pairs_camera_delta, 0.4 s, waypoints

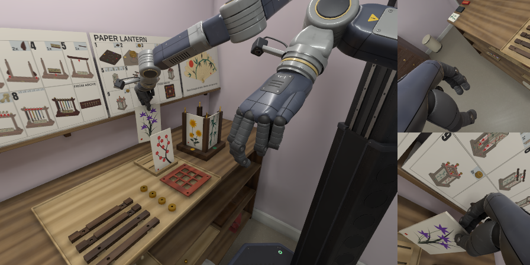R -212 -105 810, 9 74 66, -60 -49 64, 1, tips 15 37 124, 20 53 125, 4 53 124, -10 40 67, -21 39 60. L 93 36 342, -3 91 41, 81 -22 55, 34, tips 15 -22 125, 23 -71 125, 6 -71 125, -10 -40 66, -21 -39 60. Base. Camera 498, 3 -91 -41

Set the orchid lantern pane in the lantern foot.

R: position x=+33 y=-31 z=-4 rotation rx=-1.9 ry=+15.3 rz=+8.0 grip=-1 thumb thumb_x=+0 thumb_y=+11 thumb_z=-3 index index_x=+1 index_y=-5 index_z=-2 middle middle_x=+0 middle_y=-4 middle_z=-2 ring ring_x=+0 ring_y=+1 ring_z=-1 little little_x=+0 little_y=+0 little_z=+0 | L: position x=+0 y=+0 z=+0 grip=+1 thumb thumb_x=+0 thumb_y=+0 thumb_z=+0 index index_x=+0 index_y=+0 index_z=+0 middle middle_x=+0 middle_y=+0 middle_z=+0 ring ring_x=+0 ring_y=+0 ring_z=+0 little little_x=+1 little_y=+0 little_z=+0 | base forward=+0 left=+0 turn_left=+0.0
